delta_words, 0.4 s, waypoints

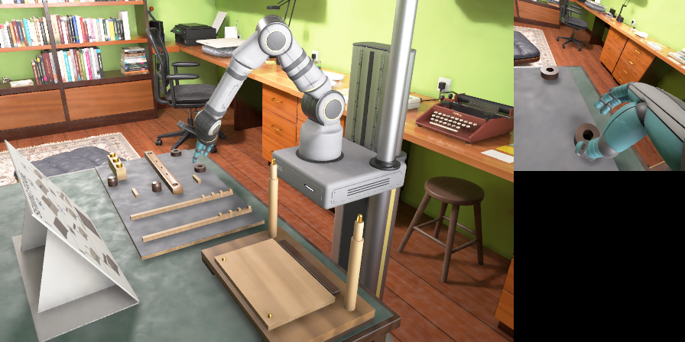R -194 552 1320, -41 90 15, 36 0 93, 54, tips 13 6 104, 20 73 105, 5 72 105. Base. Camera 620, 0 42 91, 100 0 0

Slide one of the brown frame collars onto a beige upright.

R right 1 down 8 tipaway 0 close 1t500500500i500499500m500499500 B500500500
